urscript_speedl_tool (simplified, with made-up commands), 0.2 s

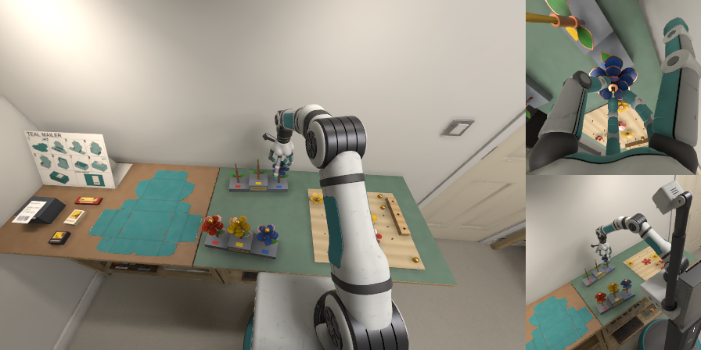R 90 705 670, 0 100 0, 100 0 0, 28, tips 0 -21 146, 97 -32 141, 13 18 146, -14 18 146, -98 -32 141. Base. Camera 894, 0 76 64, 100 0 0

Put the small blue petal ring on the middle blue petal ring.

speedl(in_tool([0.001, 0.000, -0.005, 0.00, 0.00, 0.00]), a=5)
rq_move(202)
set_thumb([0.000, -0.044, 0.012])
set_index([0.046, -0.015, -0.033])
set_middle([0.020, 0.025, 0.007])
set_ring([-0.016, 0.029, 0.007])
set_little([-0.044, -0.015, -0.033])
set_base([0.000, 0.000, 0.00])
